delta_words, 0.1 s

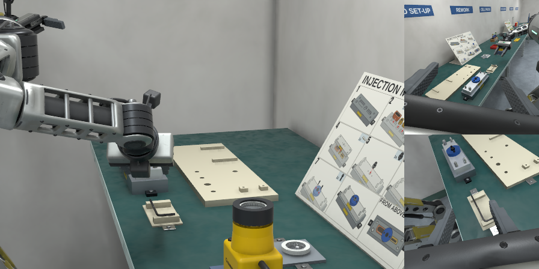R -105 352 1181, 2 57 82, 100 0 -2, 59. L -411 152 1713, 75 7 -65, -63 35 -69, 110. Base. Camera 471, 0 24 97, 100 0 0

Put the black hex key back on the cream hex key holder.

done
